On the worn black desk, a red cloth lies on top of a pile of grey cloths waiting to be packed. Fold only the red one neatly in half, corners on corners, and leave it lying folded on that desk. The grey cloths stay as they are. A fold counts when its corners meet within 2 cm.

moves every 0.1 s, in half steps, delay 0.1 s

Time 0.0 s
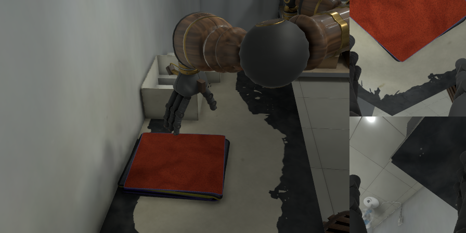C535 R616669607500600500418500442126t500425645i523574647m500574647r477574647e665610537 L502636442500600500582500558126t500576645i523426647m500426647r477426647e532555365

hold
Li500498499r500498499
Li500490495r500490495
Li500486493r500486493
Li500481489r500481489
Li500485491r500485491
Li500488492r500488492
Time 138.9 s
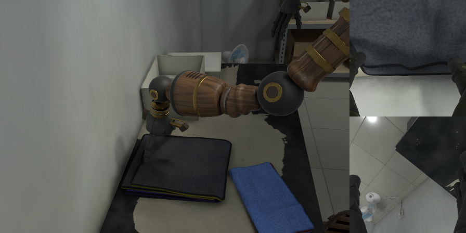C535 R616647607500600500418500442126t500425645i523574647m500574647r477574647e665588537 L471677461481598511462503408112t500566645i523399631m500436647r477397629e551601408

L513458489498500498500m500490500
L525442484499500494500
L536434481499498492500t500504499
L546434480497494492500
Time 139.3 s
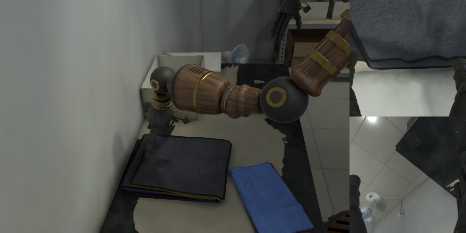C535 R616647607500600500418500442126t500425645i523574647m500574647r477574647e665588537 L476666458484598509462503407126t500573646i523397629m500426647r477397629e551600398

L554438478497490490500
L560444477497488490500
L566450479497488490500
L570456480497490490500
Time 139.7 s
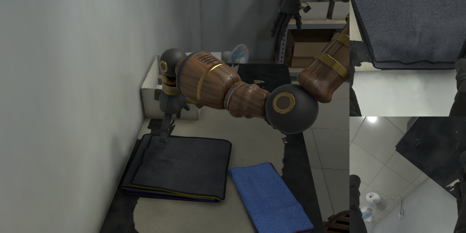C535 R616647607500600500418500442126t500425645i523574647m500574647r477574647e665588537 L487655454489599506469503405126t500575645i523397629m500426647r477397629e550597388

L568462480497490490500
L562472483499490492500
L549482488499492494500
L529492492
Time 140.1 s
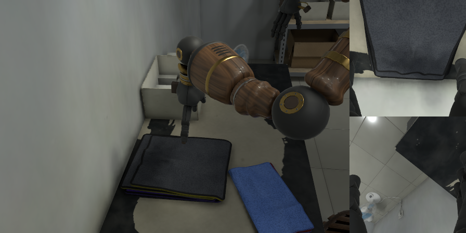C535 R616647607500600500418500442126t500425645i523574647m500574647r477574647e665588537 L502647450494600504477502403126t500575645i523397629m500426647r477397629e550590374

hold
L500500500500500498500
hold
hold
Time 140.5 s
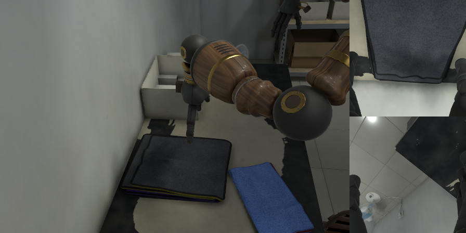C535 R616647607500600500418500442126t500425645i523574647m500574647r477574647e665588537 L503647450496600504477503403126t500575645i523397629m500426647r477397629e550589374

hold
hold
hold
hold
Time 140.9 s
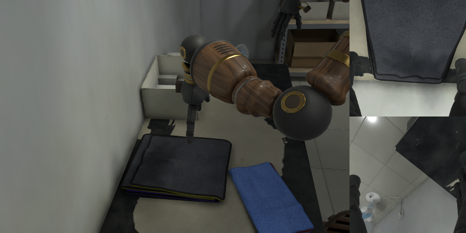C535 R616647607500600500418500442126t500425645i523574647m500574647r477574647e665588537 L504647450496600504477503403126t500575645i523397629m500426647r477397629e550589374

hold
hold
hold
hold
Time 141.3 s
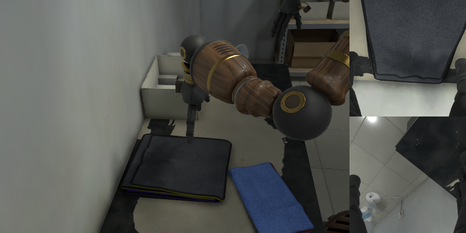C535 R616647607500600500418500442126t500425645i523574647m500574647r477574647e665588537 L503647450496600504477503403126t500575645i523397629m500426647r477397629e550589374

done
